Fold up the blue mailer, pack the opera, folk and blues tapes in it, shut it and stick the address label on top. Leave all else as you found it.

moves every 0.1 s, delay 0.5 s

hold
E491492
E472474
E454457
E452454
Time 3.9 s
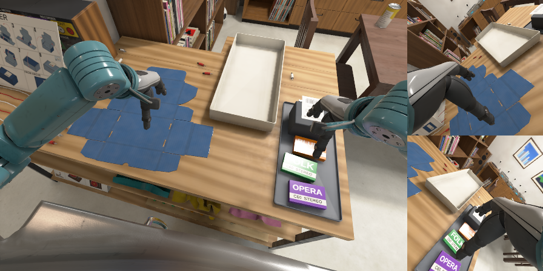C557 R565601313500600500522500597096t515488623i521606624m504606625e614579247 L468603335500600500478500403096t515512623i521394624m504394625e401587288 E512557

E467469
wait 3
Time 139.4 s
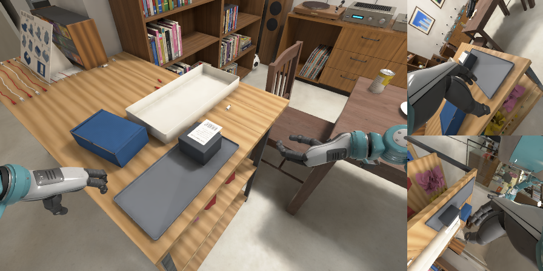C546 R557605340452536580417511446030t515524625i521569626m504569626e619583249 L431609303489599513422500437069t515496625i521411625m504411626e363547237 E500546

B537463527
B531468523
B525475518
B517483512
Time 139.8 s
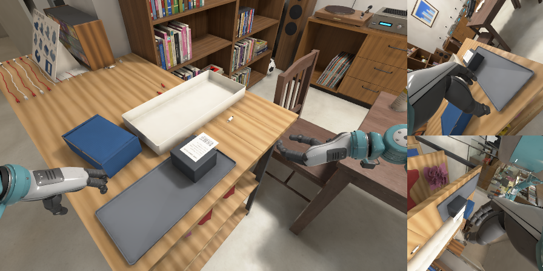C546 R557605340452536580417511446030t515524625i521569626m504569626e619582248 L431609303489599513422500437069t515496625i521411625m504411626e363546237 E500546

B508492506
hold
hold
hold
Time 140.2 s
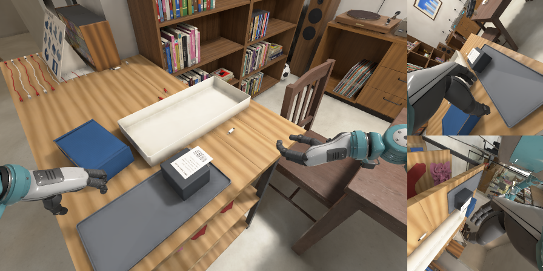C546 R557605340452536580417511445030t515524625i521569626m504569626e619582248 L431609303489599513422499437069t515496625i521411625m504411626e362547237 E500546

hold
hold
hold
hold
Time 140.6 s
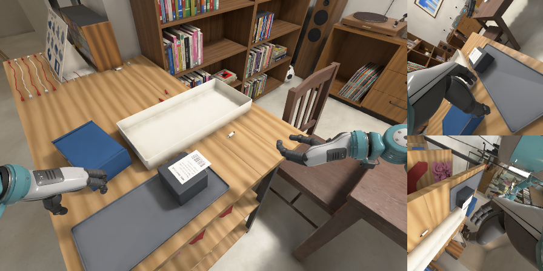C546 R557605340452536580417511446030t515524625i521569626m504569626e619583249 L431609303489599513422500437069t515496625i521411625m504411626e363547237 E500546

R500501501
R502503502499502499500
R505507505498505498500
R509511508497508496500
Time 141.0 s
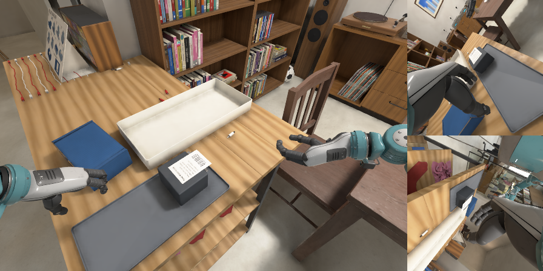C546 R557605340452536580417511446030t515524625i521569626m504569626e619583248 L431609303489599513422500437069t515496625i521411625m504411626e363547237 E500546

R512516511496512495500
R516519513496515495500
R521520515497517494500
R525520517498519494500
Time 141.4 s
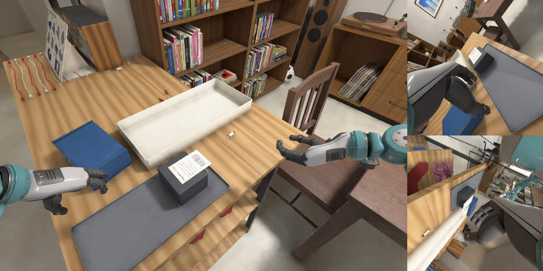C546 R559606341456538581415511448030t515524625i521569626m504569626e619582248 L431609303489599513422500437069t515496625i521411625m504411626e363547237 E500546

R528519518500521495500e505493499
R529517517502522496500e506492498
R530512516505522497500e505492497
R529507514508520499500e505493497
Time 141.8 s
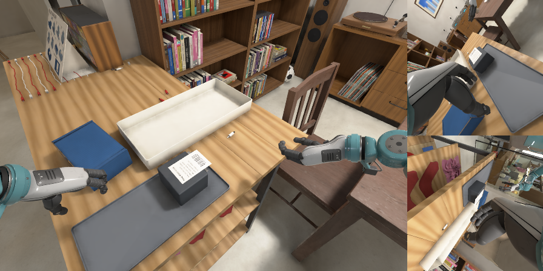C546 R565613346473544585408515463030t515524625i521569626m504569626e620582248 L431609303489599513422500437069t515496625i521411625m504411626e363547237 E500546

R525501511512517502500e505493496
R518496507514512504500e505492496
R510491502516506507500e505492496
R498488498518499508500e504494498
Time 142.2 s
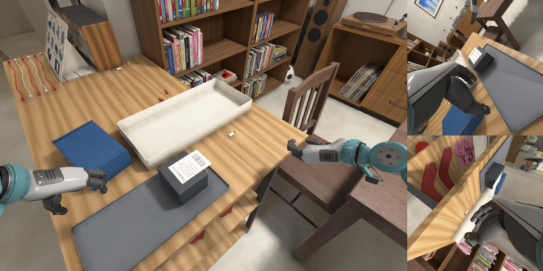C546 R580622354508543590403522498030t515524625i521569626m504569626e622579247 L431609303489599513422500437069t515496625i521411625m504411626e363546237 E500546

R482485501520490503500e499500505
R467481511524484493500e491508516
R452479517527480484500e484512526
R443479517529478480500
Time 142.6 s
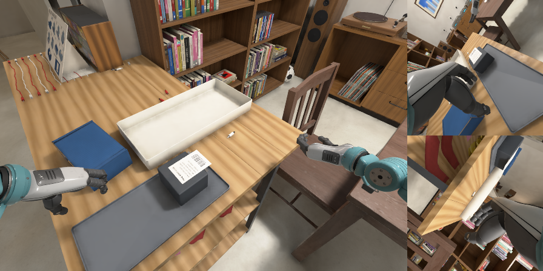C546 R589620358523528593403517519030t515524625i521569626m504569626e623577246 L431609303489599513422500437069t515496625i521411625m504411626e363547237 E500546

R438481511529476479500
R435485504528475478500
R435490498527474477500e476502533
R437496493525472477500e475499533
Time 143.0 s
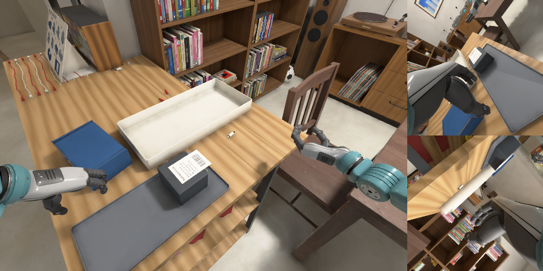C546 R578612361506496600401515507030t515524625i521569626m504569626e623576249 L431609303489599513422499437069t515496625i521411625m504411626e363546237 E500546

R442502489523472476500e475494533
R449507487522472475500e476489531
R457511486520473475500e477487529
R466515487518474475500e477486526
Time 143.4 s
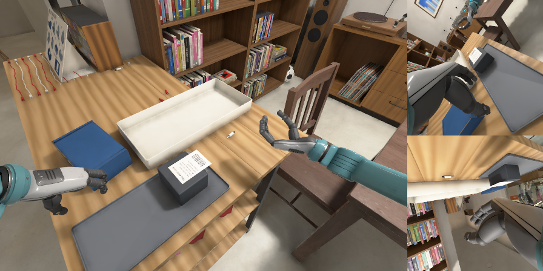C546 R549603364464460584413548486030t515524625i521569626m504569626e614579263 L431609303489599513422499437069t515496625i521411625m504411626e363547237 E500546

R476516489516476475500e478484524
R485516492515479476500e480483521
R492516495513481477500e481484518
R497514498511483478500e482485516
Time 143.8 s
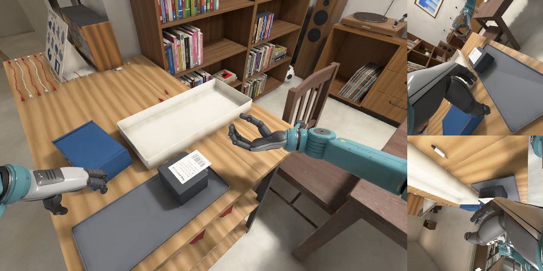C546 R521605357417461539451584478030t515524625i521569626m504569626e601576280 L431609303489599513422499437069t515496625i521411625m504411626e363547237 E500546

R501511501509486480500e485486513
R504509502508489483500
R505507503506491486500
R505504503505493489500
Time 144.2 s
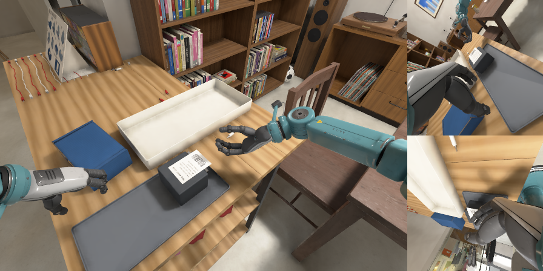C546 R513614352400491502490599488030t515524625i521569626m504569626e592570290 L431609303489599513422499437069t515496625i521411625m504411626e363547237 E500546

R504503503503495492500
R503502501502497495500
hold
hold
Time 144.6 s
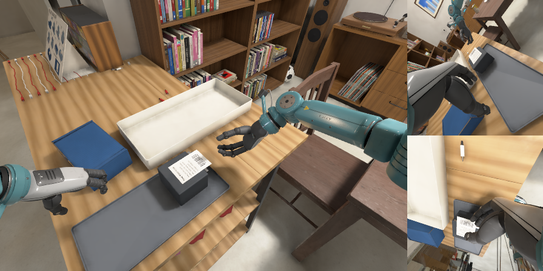C546 R514619352403517485518598501030t515524625i521569626m504569626e586564295 L431609303489599513422499437069t515496625i521411625m504411626e363547237 E500546

hold
hold
hold
R499499500
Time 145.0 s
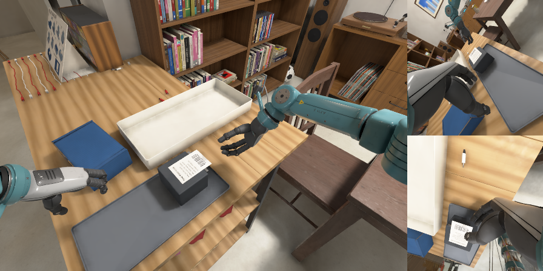C546 R516620352405526481525597505030t515524625i521569626m504569626e585562296 L431609303489599513422500437069t515496625i521411625m504411626e363546237 E500546

hold
R499500500
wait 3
R496513500
R491526500500501500500
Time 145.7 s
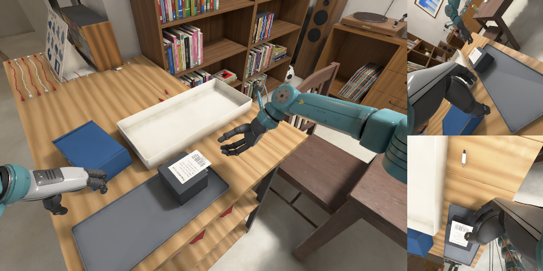C546 R515620352405526481525597505030t515524625i521569626m504569626e585562296 L431609303489599513422500437069t515496625i521411625m504411626e363546237 E500546

R486527499
R483519499
R480511497
R479505496
R478502495
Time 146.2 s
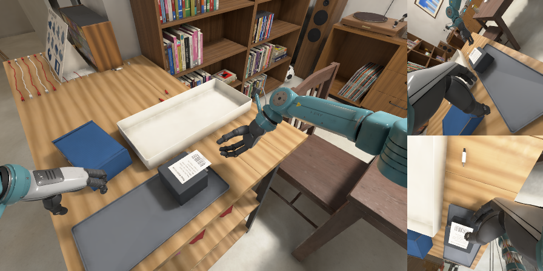C546 R514625352405526481525597505030t515524625i521569626m504569626e581565296 L431609303489599513422499437069t515496625i521411625m504411626e363546237 E500546

R480501495
R488501497
hold
hold
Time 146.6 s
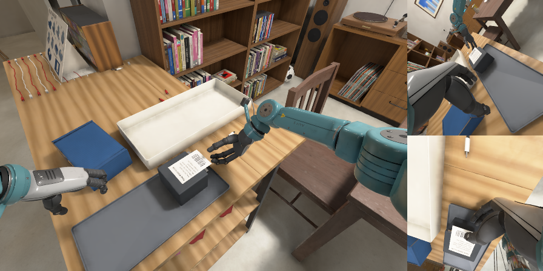C546 R505631351405526482525597505030t515524625i521569626m504569626e575568297 L431609303489599513422499437069t515496625i521411625m504411626e363546237 E500546

hold
R500500500
Rt500504500i500496500m500496500
Rt500506500i500494500m500494500
